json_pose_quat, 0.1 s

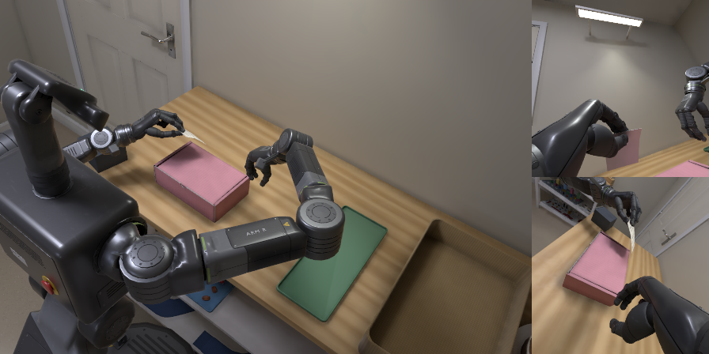R 514 -114 999, 0 -2 -100, 20 98 -2, 23, tips 15 28 124, 23 65 125, 6 65 125, -10 40 66, -21 39 60. L 471 158 1059, 62 -69 -38, -51 1 -86, 0, tips 16 -42 123, 23 -52 125, 7 -52 124, -11 -43 56, -22 -42 51. Base. Camera -251 -589 1893, 62 36 -70, 58 -81 9
{"right": {"position": [0.514, -0.114, 0.999], "rotation": [0.001, -0.099, -0.995, 0.009], "gripper": 0.023, "thumb": [0.015, 0.028, 0.124], "index": [0.023, 0.065, 0.125], "middle": [0.006, 0.065, 0.125], "ring": [-0.010, 0.040, 0.066], "little": [-0.021, 0.039, 0.060]}, "left": {"position": [0.471, 0.158, 1.059], "rotation": [0.101, -0.438, 0.704, -0.550], "gripper": 0.000, "thumb": [0.016, -0.042, 0.123], "index": [0.023, -0.052, 0.125], "middle": [0.007, -0.052, 0.124], "ring": [-0.011, -0.043, 0.056], "little": [-0.022, -0.042, 0.051]}, "base": [0.000, 0.000, 0.000]}

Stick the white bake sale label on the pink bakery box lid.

{"right": {"thumb": [0.015, 0.028, 0.125], "index": [0.023, 0.066, 0.125], "middle": [0.006, 0.066, 0.125], "ring": [-0.011, 0.040, 0.066]}, "left": {"position": [0.471, 0.113, 1.055], "rotation": [0.106, -0.438, 0.702, -0.552], "thumb": [0.016, -0.058, 0.117], "index": [0.021, -0.042, 0.121], "middle": [0.006, -0.044, 0.120]}}
